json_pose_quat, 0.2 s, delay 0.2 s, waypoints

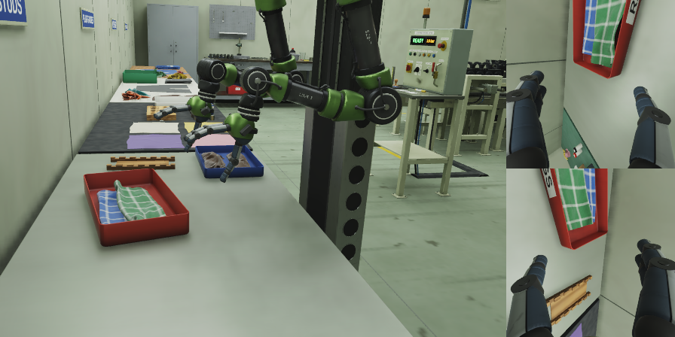R 399 -171 1010, 77 0 -64, 64 0 77, 126, tips 0 -75 145, 12 74 147, -12 74 146. L 400 161 1010, 77 0 -64, -64 0 -77, 126, tips 0 75 145, 12 -74 146, -12 -74 147. Base. Camera 778 1209 1316, -42 -86 -29, -90 43 4
{"right": {"position": [0.399, -0.171, 1.010], "rotation": [0.300, 0.640, 0.639, 0.304], "gripper": 0.126, "thumb": [0.000, -0.075, 0.145], "index": [0.012, 0.074, 0.147], "middle": [-0.012, 0.074, 0.146]}, "left": {"position": [0.400, 0.161, 1.010], "rotation": [0.302, -0.639, 0.641, -0.298], "gripper": 0.126, "thumb": [0.000, 0.075, 0.145], "index": [0.012, -0.074, 0.146], "middle": [-0.012, -0.074, 0.147]}, "base": [0.000, 0.000, 0.000]}

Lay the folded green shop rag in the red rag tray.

{"right": {"position": [0.364, -0.180, 1.012], "rotation": [0.309, 0.635, 0.636, 0.310], "index": [0.012, 0.073, 0.147]}, "left": {"position": [0.364, 0.169, 1.012], "rotation": [0.310, -0.636, 0.636, -0.308], "middle": [-0.012, -0.074, 0.146]}, "base": [0.000, -0.001, 0.000]}
